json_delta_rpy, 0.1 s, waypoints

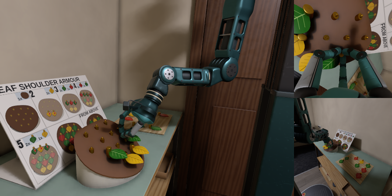R 395 281 98, 63 5 -78, 47 -82 33, 8, tips 0 -14 151, 6 3 151, -14 8 152. Base. Camera 99 794 356, 38 -90 -22, -92 -40 5

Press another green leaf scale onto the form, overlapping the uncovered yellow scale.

{"arm": {"position": {"x": -1.8, "y": -0.8, "z": -20.0}, "rotation": {"roll": -0.3, "pitch": 0.3, "yaw": 0.0}, "grip": 0.00, "thumb": {"thumb_x": 0.0, "thumb_y": 13.6, "thumb_z": -7.0}, "index": {"index_x": -15.1, "index_y": -8.3, "index_z": -10.0}, "middle": {"middle_x": 19.0, "middle_y": -11.0, "middle_z": -12.1}}}
